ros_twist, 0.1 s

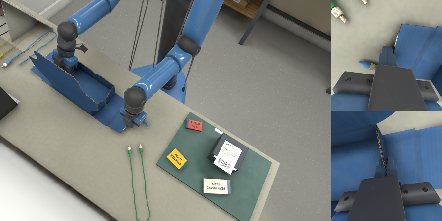R 522 -163 841, 42 4 -90, 8 -100 0, 7. L 483 216 834, 5 -1 -100, 9 -100 2, 0. Base. Camera 758 469 1754, -41 -18 -89, -62 77 13

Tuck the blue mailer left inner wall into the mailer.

right_twist: {linear: {x: 0.000, y: 0.000, z: 0.000}, angular: {x: 0.00, y: 0.00, z: 0.00}}
right_gripper: {position: 0.004}
left_twist: {linear: {x: 0.002, y: -0.034, z: 0.072}, angular: {x: -0.71, y: -0.24, z: 0.00}}
left_gripper: {position: 0.005}
cmd_vel: {linear: {x: 0.000, y: 0.000}, angular: {z: 0.00}}
